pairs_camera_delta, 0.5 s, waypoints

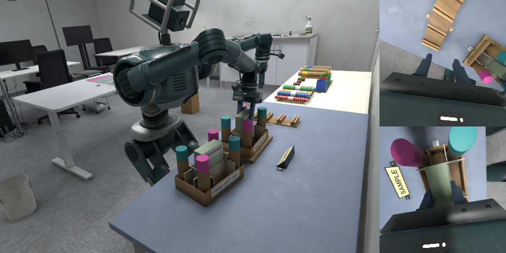R 229 -31 1000, -7 97 22, -81 -19 55, 37. L 355 -209 1185, 8 91 41, -35 41 -84, 52. Base. Camera 527, -8 -91 -41

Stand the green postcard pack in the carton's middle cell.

R: position x=+1 y=+9 z=+4 rotation rx=-0.1 ry=+0.1 rz=-0.1 grip=-5 | L: position x=+0 y=+0 z=+0 rotation rx=-0.2 ry=+0.3 rz=+0.0 | base forward=+0 left=+0 turn_left=+0.0
